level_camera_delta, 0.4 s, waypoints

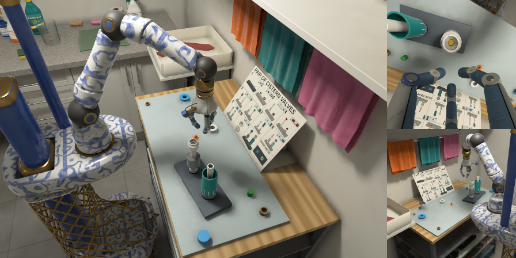R 41 721 757, 1 100 -1, -21 1 98, 27, tips 0 -21 146, 19 11 146, -19 11 146. Base. Camera 1815, 0 70 72, 100 0 0

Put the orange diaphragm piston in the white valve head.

R489557578501500500473t500509496i490493495m511494495 B500500500
